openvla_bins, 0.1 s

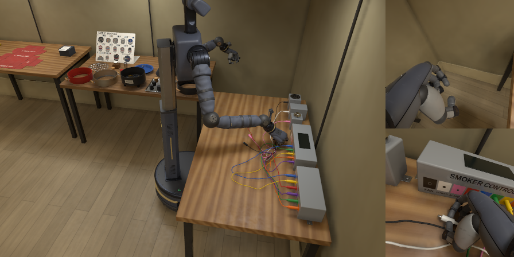R 536 80 1844, 15 57 81, 90 26 -35, 0, tips 18 35 106, 20 55 108, 6 44 64, -10 40 58, -21 40 52. L 329 -504 2340, 19 92 33, -84 33 -44, 12, tips 17 -27 107, 17 -66 108, 6 -44 74, -10 -40 66, -21 -39 60. Base. Camera 2032, -1 -80 -60

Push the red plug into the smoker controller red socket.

130 122 134 128 128 128 0 128 128 128 128 128 128 128 128 128 127 129 127 128 128 128 128 128 128 128 128 128 33 128 128 128 128 128 128 128 128 128 128 128 128 128 128 128 128 128 128
